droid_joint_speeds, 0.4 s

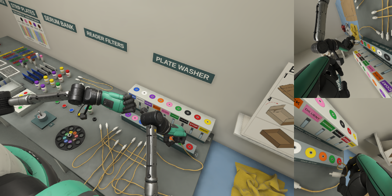R joints 22 20 -24 107 -14 -106 38, 477 -260 106, -17 -30 -94, 87 -49 0, 0, tips 19 38 105, 19 51 106, 7 45 63, -10 42 56, -22 42 51. L joints 39 41 -54 122 36 -32 -58, 485 -31 240, 91 -24 -33, 25 97 -1, 6, tips 17 -32 106, 18 -62 108, 6 -44 74, -10 -40 66, -21 -39 59. Torso joints 352. Base. Camera 77 -306 754, 63 32 -70, 51 -86 7

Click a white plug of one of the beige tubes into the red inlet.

[-0.04, 0.57, 0.12, -0.12, 0.37, 0.68, -0.81, 1.00, 0.001, 0.003, 0.000, 0.003, -0.003, -0.003, 0.000, 0.000, 0.000, 0.000, 0.003, -0.003, 0.000, 0.000, 0.000, 0.00, 0.00, 0.00, 0.00, 0.00, 0.00, 0.00, 0.94, 0.000, 0.000, 0.000, 0.000, 0.000, 0.000, 0.000, 0.000, 0.000, 0.000, 0.000, 0.000, 0.000, 0.000, 0.000, 0.000, 0.000, 0.000, 0.000]
